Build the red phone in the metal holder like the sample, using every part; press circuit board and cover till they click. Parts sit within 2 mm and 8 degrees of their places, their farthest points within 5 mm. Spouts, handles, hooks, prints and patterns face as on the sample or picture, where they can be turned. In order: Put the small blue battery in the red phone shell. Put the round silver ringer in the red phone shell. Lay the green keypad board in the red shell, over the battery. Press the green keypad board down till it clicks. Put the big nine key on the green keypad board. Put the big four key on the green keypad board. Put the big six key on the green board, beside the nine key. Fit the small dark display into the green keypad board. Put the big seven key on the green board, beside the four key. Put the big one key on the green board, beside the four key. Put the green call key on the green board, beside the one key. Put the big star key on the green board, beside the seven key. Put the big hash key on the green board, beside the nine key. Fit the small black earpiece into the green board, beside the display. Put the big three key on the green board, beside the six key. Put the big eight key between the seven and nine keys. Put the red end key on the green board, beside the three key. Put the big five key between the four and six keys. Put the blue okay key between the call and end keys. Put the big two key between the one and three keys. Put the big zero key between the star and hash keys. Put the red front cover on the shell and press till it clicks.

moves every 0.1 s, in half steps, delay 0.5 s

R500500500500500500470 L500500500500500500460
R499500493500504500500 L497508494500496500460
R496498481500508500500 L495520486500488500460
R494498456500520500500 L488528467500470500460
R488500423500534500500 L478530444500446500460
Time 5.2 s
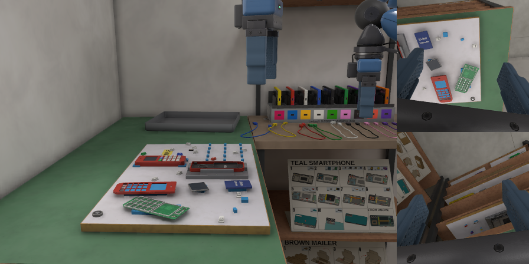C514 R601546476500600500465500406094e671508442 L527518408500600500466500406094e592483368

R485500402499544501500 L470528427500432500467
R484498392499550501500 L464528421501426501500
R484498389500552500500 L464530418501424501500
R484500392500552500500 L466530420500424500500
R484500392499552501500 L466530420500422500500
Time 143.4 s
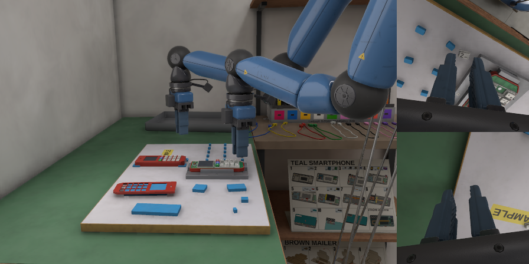C514 R485570536500600500536500407020e561520514 L525573482500600500525500403020e573525419

L500504500500502500500
L500508500500504500500
L499510499500506500500
L499512499500508500500
L500512500500508500500
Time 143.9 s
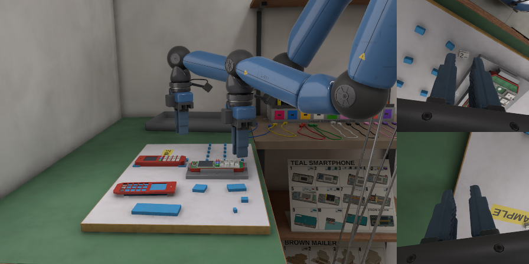C514 R485570536500600500537500407020e561520514 L525573482500600500525500403020e573526419

L500510500
L500508500
L500508500
L499504501
L494504503
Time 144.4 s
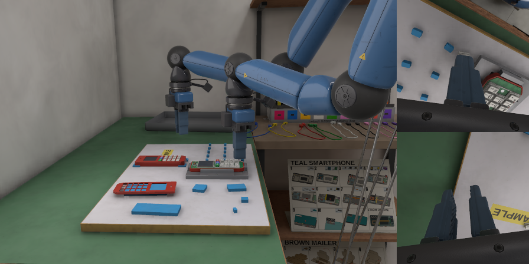C514 R485569536500600500537500407020e561520514 L525575482500600500521500402000e573526419

R500500500 L486504505
L479504506
L477504508
L479504506
L483504505
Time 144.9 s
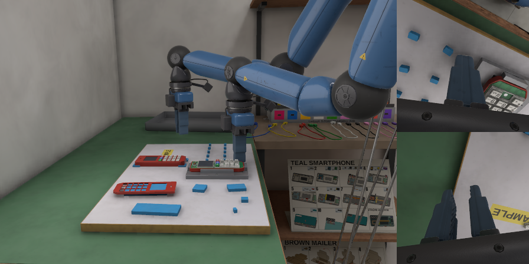C514 R485569536500600500537500407020e561520514 L524577482500600500519500402000e573526419

L489502502
L496500501
L497498500500500500520
L500494500
L501490501
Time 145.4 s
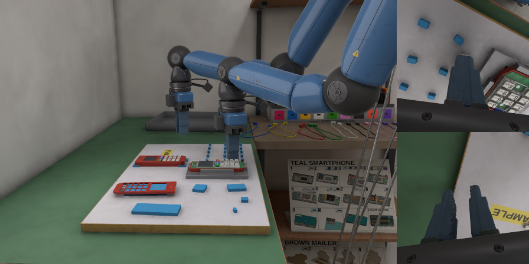C514 R485569536500600500537500407020e561520514 L520577484500600500519500402000e570524422

L507488502
L513486502
L516488502
L516494502
L510498502
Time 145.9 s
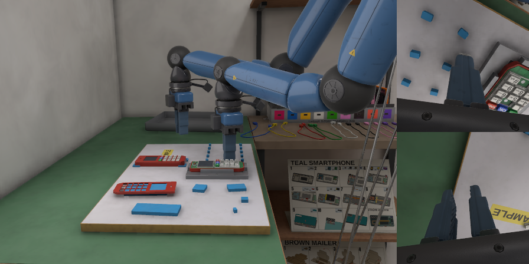C514 R485570536500600500537500407020e561520514 L518577484500600500519500402000e569523423

hold
hold
L501500499
hold
L501506499
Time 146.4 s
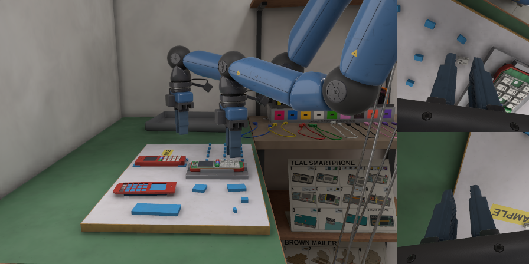C514 R485569536500600500537500407020e561520514 L521574485500600500519500402020e570524422

L503510500
L503512500
L503514500
L501512499
L500510500501498501500
hold
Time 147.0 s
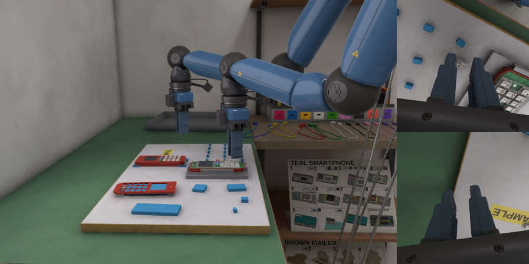C514 R485569536500600500537500407020e561520514 L522575485500600500519500402020e571524422

L500500500500500500500
hold
L500500500
L500500500500500500489
hold
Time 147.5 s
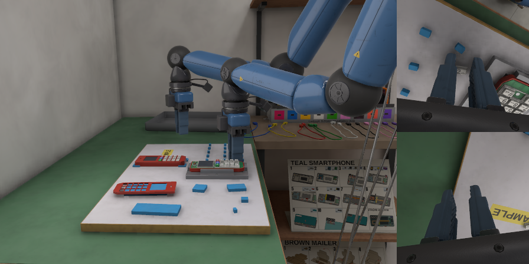C514 R485569536500600500537500407020e561520514 L522578485500600500520500402020e571524422

hold
hold
hold
hold
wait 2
L500492500
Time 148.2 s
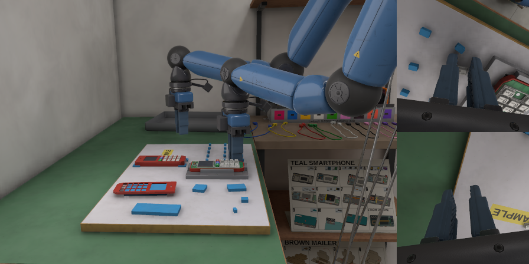C514 R485569536500600500537500407020e561520514 L522578485500600500520500402013e571524422

L500482500
L500470500500502500500
L500464497500508500500
L497470494500526500500
L495480491500544500500
L493490490500560500500
L493498487500570500500
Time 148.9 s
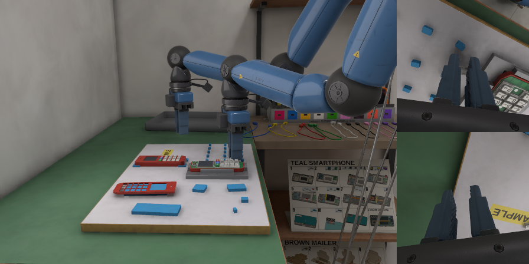C514 R485569536500600500537500407020e561520514 L522575485500600500520500402012e571524422

L492500486500572500500
L492500486499574501500
L492500486499574501500
L490500487499574499500
L490500487499574499500
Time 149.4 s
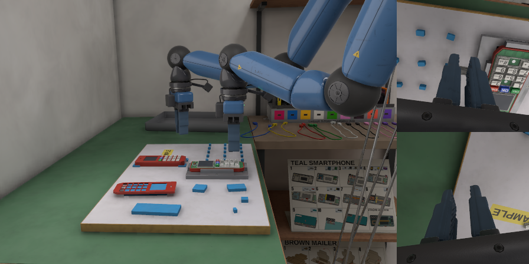C514 R485569536500600500537500407020e561520514 L521569483500600500480500402012e571524421

L492500486500574500500
L492500486500574500500
L492498486500574500500
L492498486500574500500
L492500486500574500500
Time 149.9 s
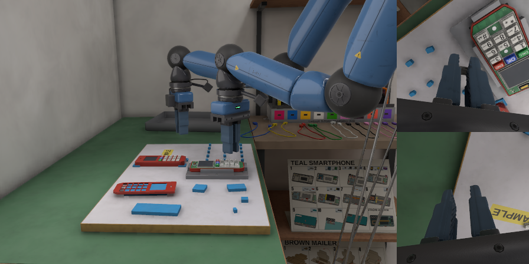C514 R485569536500600500537500407020e561520514 L518569479500600500421500439012e570525420

R499500493 L492500486500574500500
R493500481 L492500486500574500500
R483500458 L490500487500574500500
R472498435 L490500487500574500500
R469498420 L492500486501574501500
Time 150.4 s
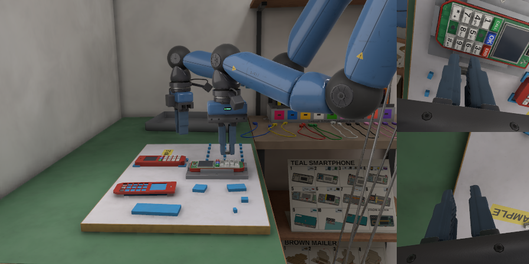C514 R485569536500600500537500407020e561520514 L516569475500600500400500505012e570525418

R466500411 L492498486501574501500
R466504414 L492498486499574501500
R467506421 L492500486499574501500
R476512440 L490500487500570500500
R487516463 L492500488500564500500
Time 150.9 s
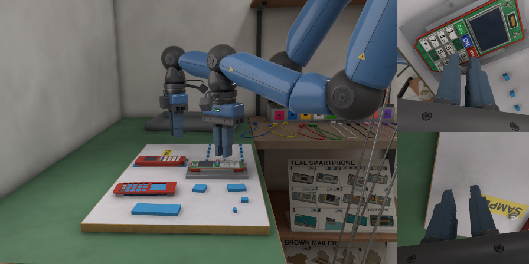C514 R480569525500600500537500407020e559519511 L513570471500600500428500570012e570525417

R493514484 L496502493500546500500
R499508496 L499506496500526500500
R500504500 L500506497500512500500
L500504500
L500502500
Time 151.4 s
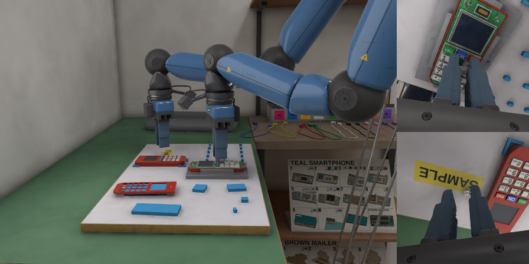C514 R472572504500600500537500407020e552516503 L511569467500600500489500599012e570526415

hold
hold
R500504500500502500500 L501504501
R500510500 L501506501
R500514500 L500506500
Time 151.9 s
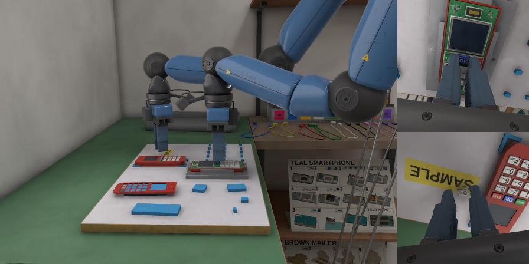C514 R471574503500600500537500407020e551515503 L510571466500600500508500600012e570526414

R501514499
R501512499
R501510501
hold
R500502500
hold
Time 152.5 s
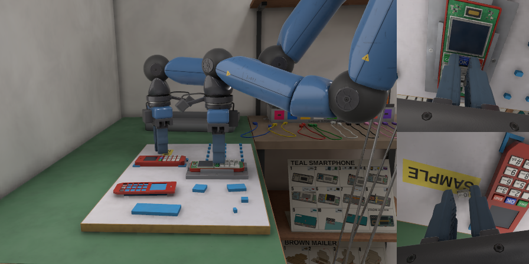C514 R471576503500600500536500407020e551515503 L510572466500600500507500600012e570526414

hold
R500498500500500500489 L500500500500500500510
L500500500500500500505
R500498500
hold
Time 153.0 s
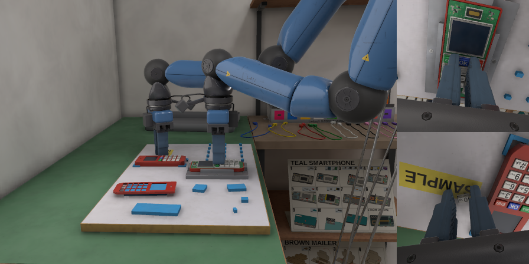C514 R471578503500600500536500407020e551515503 L510572466500600500507500600012e570526414

hold
hold
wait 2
L500494500
R500498500 L499490499500500500540
R500492500 L490488493500500500540
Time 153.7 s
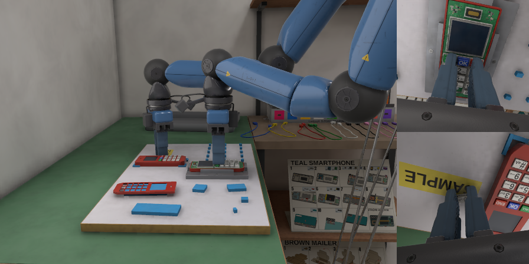C514 R471578503500600500536500407012e551515503 L510572466500600500507500600017e570526414

R500484500 L475488485500500500540
R501474499 L450492467500498500540
R506466497500502500500 L428496453500496500532
R519470485500506500500 L417498447
R536478471500510500500 L414500444500498500500
R558488459500514500500 L414500444499496501500
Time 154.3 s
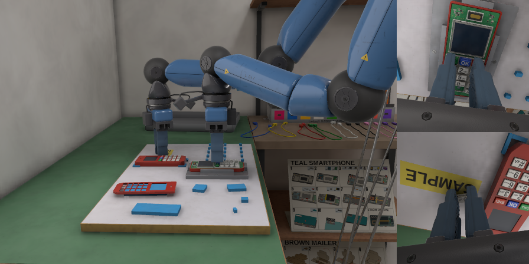C514 R471577503500600500536500407012e551515503 L509570465500600500508500600028e569526414

R574496447500518500500 L415498445499496501500
R581500440500520497500 L417502444
R581500440500520497500 L420506447500498500500
R581502440500520500500 L436514458
R581502440500520500500 L457518472500498503500
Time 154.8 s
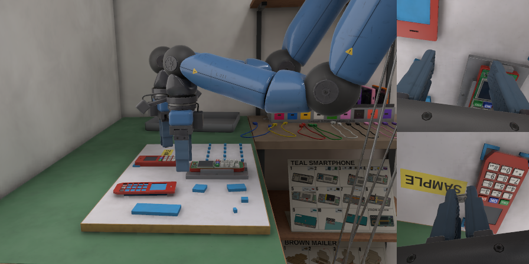C514 R477569499499600500531500405012e556518502 L487570452501600500505500600067e559522414

R582500442499520499500 L479516487
R582500442499520499500 L494512497
R578500443499520499500
R568502450499518499500
R546504465499512499500 L500500500
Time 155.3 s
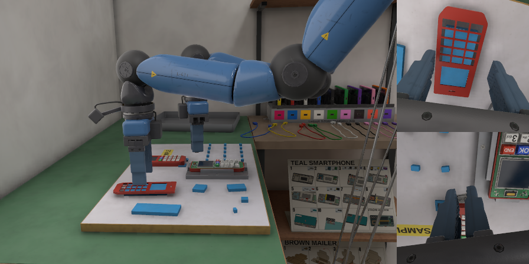C514 R499569482499600501512501401012e575526498 L467572438501600500503500600067e543515412

R525506482500506500500
R509506492
R501506499499500499500
hold
R500500500
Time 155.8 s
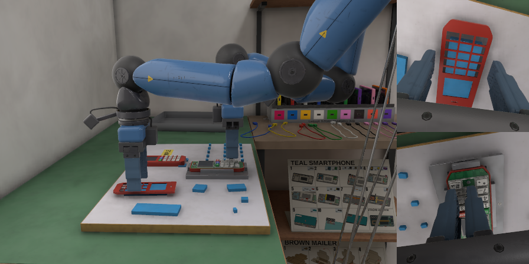C514 R520570467500600500494500400012e590530498 L465574437500600500502500600067e541514412

hold
hold
R499502499 L500504500500498500500
R499506499 L500508500
R500506500 L500508500
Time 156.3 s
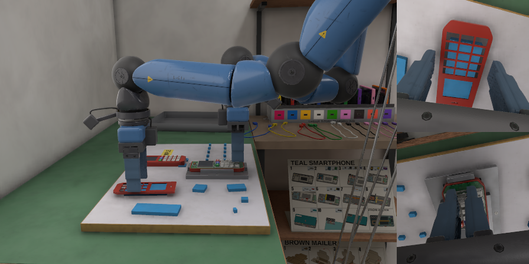C514 R522571466500600500493500400012e592530498 L465574437500600500502500600067e541514412

L500508500
hold
R500500500
L500500500
hold
R500500500500500500505 L500500500500500500483
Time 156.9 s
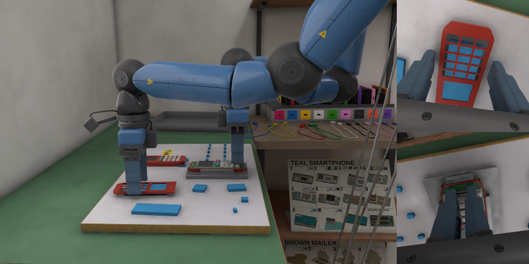C514 R522572466500600500493500400012e592530498 L465576437500600500501500600067e541514412

hold
hold
hold
hold
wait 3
R501494499 L503490500
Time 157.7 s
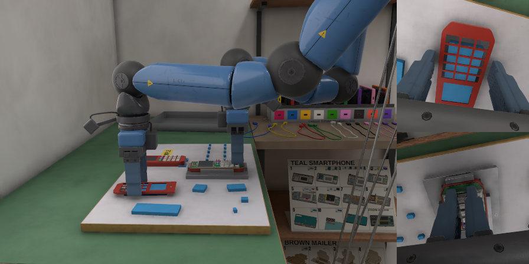C514 R521572466500600500493500400013e592530498 L465577437500600500501500600067e541514412

R503488503 L503482500500496500500
R507486516 L507474504500486500500
R512488536 L515468510500472500500
R522494564 L529476516500452500500
R533498590 L538486522500436497500
R538500602 L540494525500428497500
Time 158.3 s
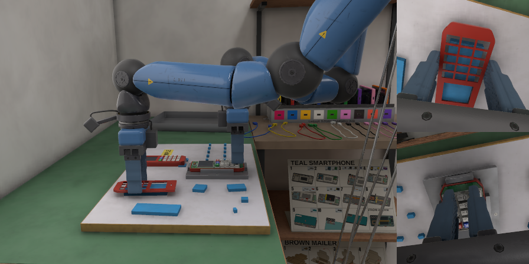C514 R522571465500600500493500400017e592530498 L465575437499600500501500600057e541514412

R536500603 L542498524500426500500
R534500600 L542500524500426500500
R533500590 L540500522500426500500
R524500563 L539500524500426500500
R512500536 L539500524500424500500
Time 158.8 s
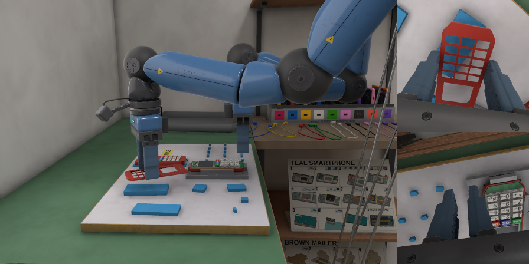C514 R527569482500600499493499400017e600531502 L472569441500600500459500591057e546516413

R504500516 L542502524501424499500
L540500525501426499500
L540500525500426500500
L540500525500424500500
L540500522501424499500
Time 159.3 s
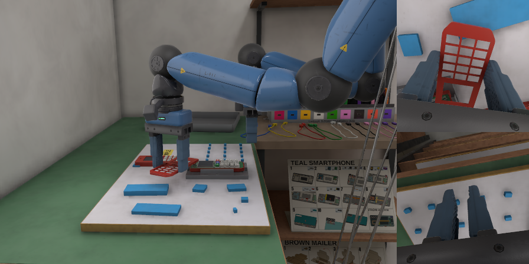C514 R536569504500600499493499400017e613530502 L483569448499600500409499542057e554521413

L540498522501426499500
L542500524500426500500
L540500525500426500500
L540500525501424499500
L540500525501424499500
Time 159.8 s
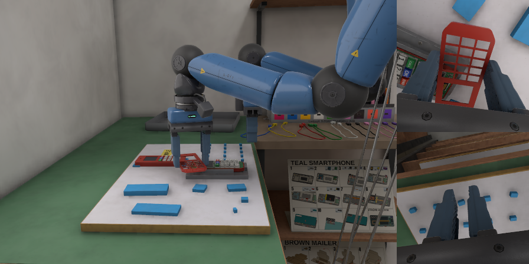C514 R536569506500600500493500400017e613530502 L495569455499600500404499471057e561524414

L539500524500428500500
L536500521500434500500
L528504515501450499500
L517506509501470499500
L507508504500486500500
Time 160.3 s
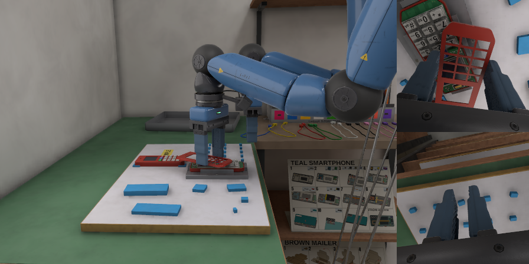C514 R536569506500600500493500400017e613530502 L506569462500600500448500415057e568526413

L501506501
hold
hold
L499502499
L499506499500498500500
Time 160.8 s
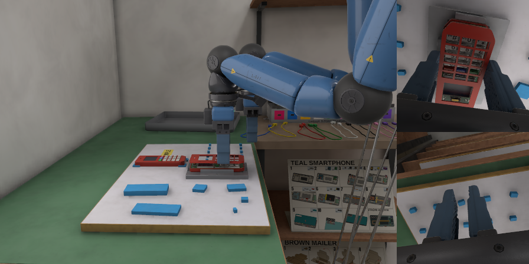C514 R536569506500600500493500400017e613530502 L514570466500600500492500400057e572527413

L500506500
L500506500
L500508500
L501510499
L501510499
L501514499
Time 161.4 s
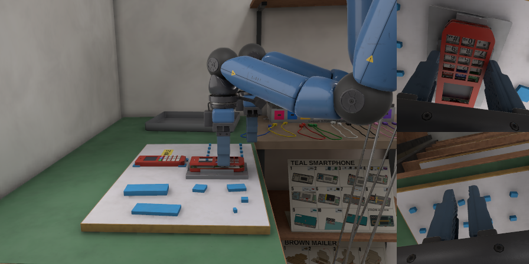C514 R536569506500600500493500400017e613530502 L513572466500600500493500400057e572527413

L500518500
L500522500
hold
L501522499
hold
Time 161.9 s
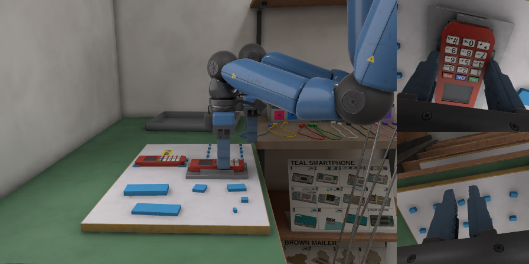C514 R536569505500600500493500400017e613530502 L513573466500600500493500400057e572527413

hold
L501512499
L501504499499500499510
L501502499499500499506
hold
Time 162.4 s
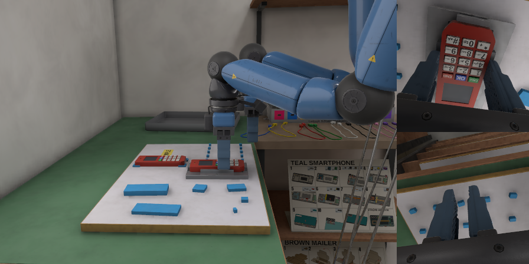C514 R536569505500600500493500400017e613530502 L513574466499600501493501400057e572527413

hold
L500500500
hold
hold
hold
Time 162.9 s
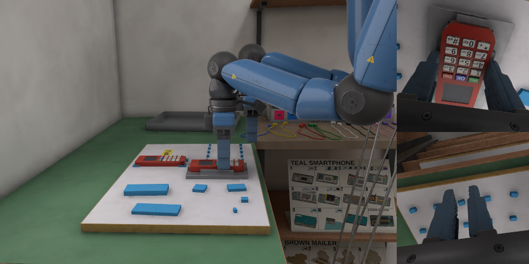C514 R536569506500600500493500400017e613530502 L513574466499600500493500400059e572527413

hold
R500492500500500500540 L500492500500500500517
R500484500500500500540 L501482499
R504478502500500500540 L504470496
R511476506501500501540 L512464492
R531484515500500500540 L530468477
R550492524500500500540 L545476466
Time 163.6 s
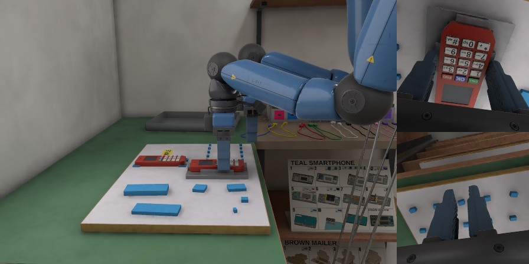C514 R536569506500600500493500400017e613530502 L513574466500600500493500400063e572527413

R547496521500500500529 L541486470
R532500514 L526494481
R513502507 L512500492
hold
hold
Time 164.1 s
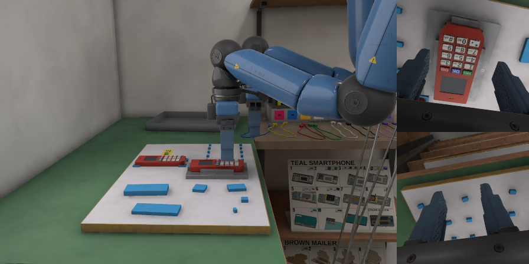C514 R539564507500600500493500400051e615530502 L517566464500600500493500400080e574528411

hold
R503498500
R503498500
hold
hold
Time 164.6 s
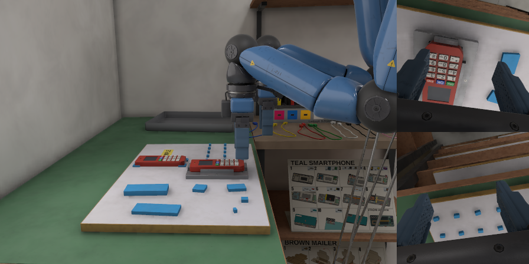C514 R546564511500600500493500400080e622528500 L523565459500600500493500400080e579529407

hold
hold
hold
hold
hold
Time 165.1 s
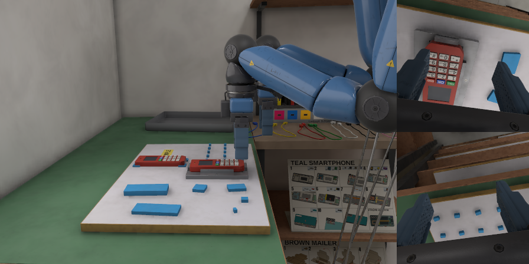C514 R547564511500600500493500400080e622528500 L523565459500600500493500400080e579529407

hold
hold
hold
hold
hold
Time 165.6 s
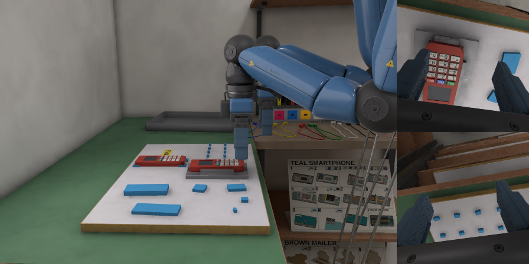C514 R546564511500600500493500400080e622528500 L523565459500600500493500400080e579529407

hold
hold
hold
hold
hold
